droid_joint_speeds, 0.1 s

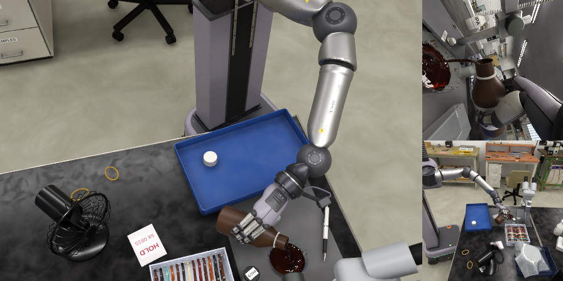R joints 90 -23 -62 75 -4 -30 78, 541 -426 66, -20 -51 -84, 41 -82 40, 50, tips 14 8 104, 17 68 105, 3 71 105, -10 70 102. Torso joints 693. Camera 781 -684 880, -48 32 -82, 55 84 1

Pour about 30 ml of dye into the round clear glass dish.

[0.00, 0.00, 0.00, 0.00, 0.00, 0.00, 0.00, 0.57, 0.000, 0.000, 0.000, 0.000, 0.000, 0.000, 0.000, 0.000, 0.000, 0.000, 0.000, 0.000, 0.000]
